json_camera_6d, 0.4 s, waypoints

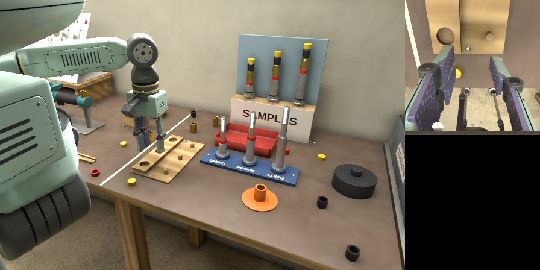R -135 24 760, 1 88 47, 90 20 -38, 42. Base. Camera 1236, -1 -88 -47
{"arm": {"position": [-0.135, 0.024, 0.760], "rotation": [0.431, -0.429, 0.794, 0.902, 0.195, -0.384], "gripper": 0.042}, "base": [0.000, 0.000, 0.000]}

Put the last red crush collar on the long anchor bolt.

{"arm": {"position": [-0.293, 0.053, 0.781], "rotation": [0.431, -0.425, 0.796, 0.903, 0.199, -0.382], "gripper": 0.042}, "base": [0.000, 0.000, 0.000]}
